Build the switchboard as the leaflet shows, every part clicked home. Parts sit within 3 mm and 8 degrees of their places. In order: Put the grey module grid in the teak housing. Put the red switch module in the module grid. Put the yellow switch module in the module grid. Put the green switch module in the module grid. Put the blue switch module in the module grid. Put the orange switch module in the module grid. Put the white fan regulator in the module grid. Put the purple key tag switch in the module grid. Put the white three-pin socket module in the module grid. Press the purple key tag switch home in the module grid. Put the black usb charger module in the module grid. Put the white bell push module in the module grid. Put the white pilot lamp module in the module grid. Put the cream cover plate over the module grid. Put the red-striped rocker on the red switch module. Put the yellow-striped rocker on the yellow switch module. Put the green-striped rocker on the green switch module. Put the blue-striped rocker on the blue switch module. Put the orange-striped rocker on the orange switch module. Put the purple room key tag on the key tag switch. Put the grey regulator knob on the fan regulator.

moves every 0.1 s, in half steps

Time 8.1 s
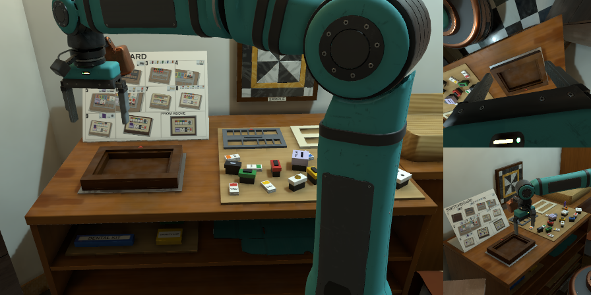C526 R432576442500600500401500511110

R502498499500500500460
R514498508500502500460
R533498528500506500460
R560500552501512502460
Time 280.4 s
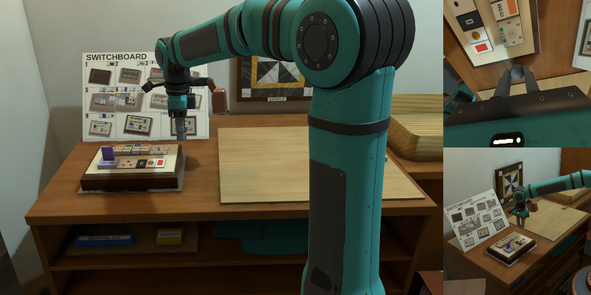C526 R468607485501600500497500600027

R400514500
R432520501
R462522500
R486516499
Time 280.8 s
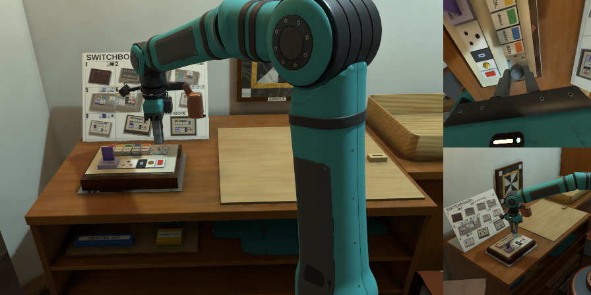C526 R454610486501600500497500600027

R496508497
hold
hold
hold
hold
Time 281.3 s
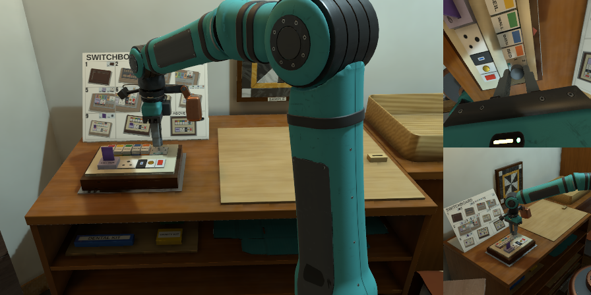C526 R454611485500600500497500600027

hold
R504496498
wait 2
R502500499
R500504500
R500510500
R500514500
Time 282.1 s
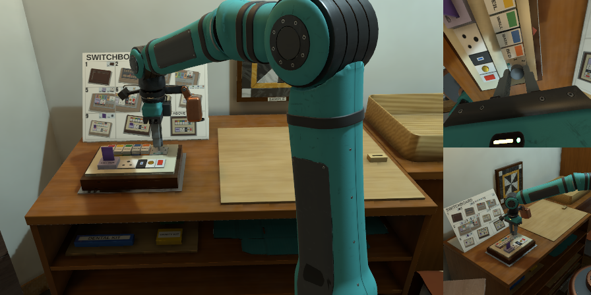C526 R454612486500600500497500600027

hold
hold
hold
hold
R501506497
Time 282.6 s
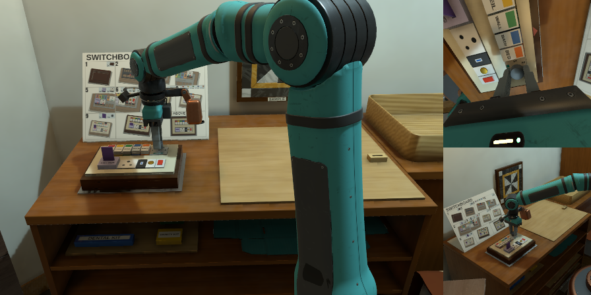C526 R454614486500600500497500600027

R503512496
hold
R502506499
hold
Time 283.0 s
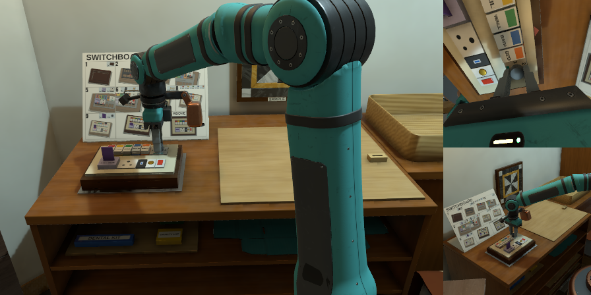C526 R454616486500600500497500600027

hold
R501500497
R501502497
hold
hold
R502510499
R502516499
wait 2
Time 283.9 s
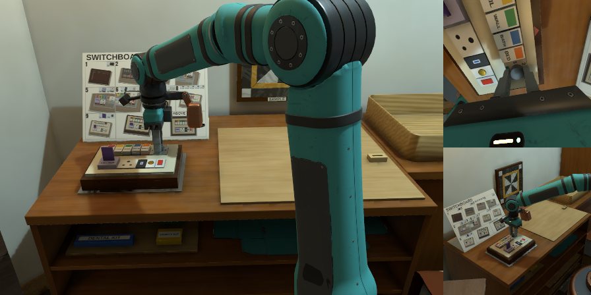C526 R454616486500600500497500600027

R501508497
R501502497
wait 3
R501496497
R504492498
hold
hold
R504492498500500500510
hold
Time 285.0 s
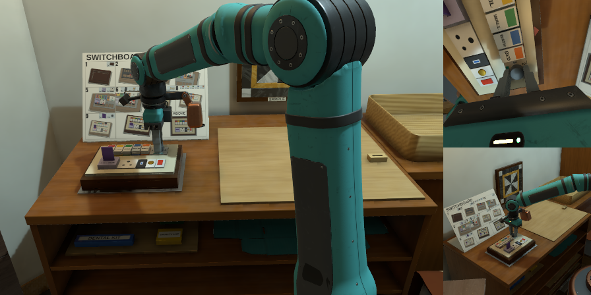C526 R454616486500600501497499600030

hold
hold
R499498498
hold
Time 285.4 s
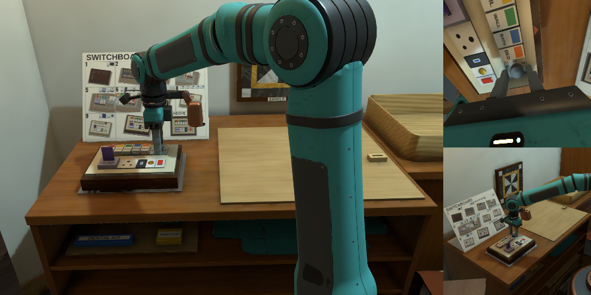C526 R454615486500600500497500600037

hold
hold
R502472499
R501444497
R497408490
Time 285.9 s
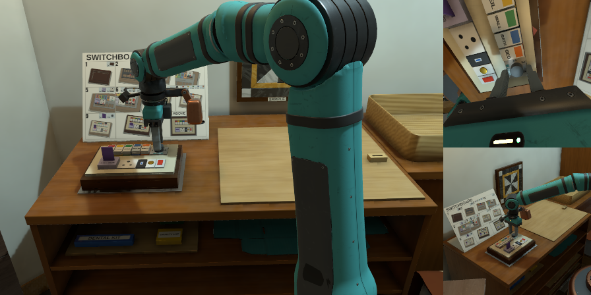C526 R454612486500600500497500600037

R490388478500500500540
R480382459500500500540
R470390441500500500540
R462410430500500500520
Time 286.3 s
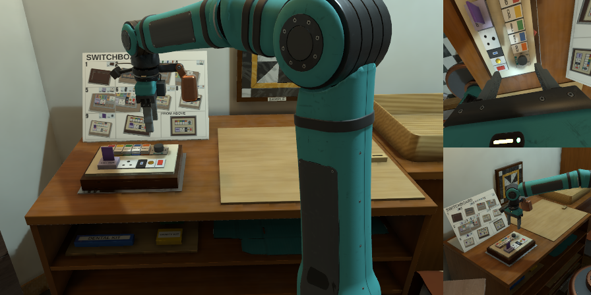C526 R451594481500600500497500600078

R460430426
R467454439
R475472454
R487484473
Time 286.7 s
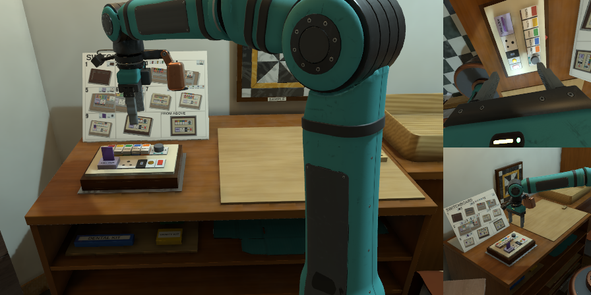C526 R445585470501600501497499600080

hold
hold
hold
hold
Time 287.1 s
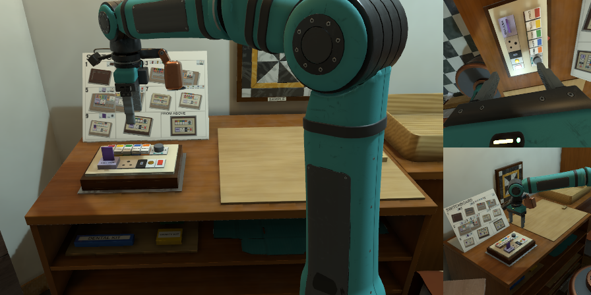C526 R444584469500600500497500600080

hold
hold
hold
hold
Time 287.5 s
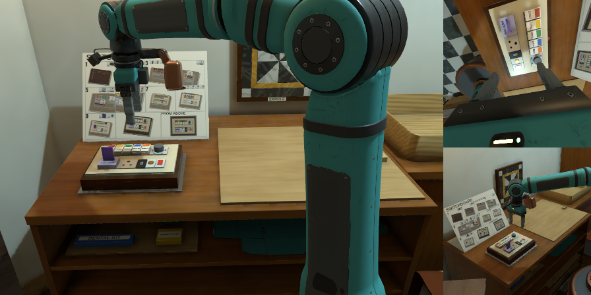C526 R444584469500600500497500600080

hold
hold
hold
hold
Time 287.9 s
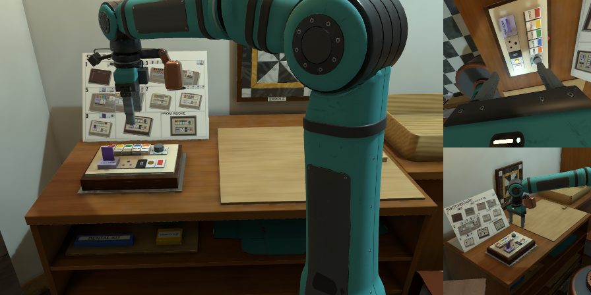C526 R444584469500600500497500600080

done
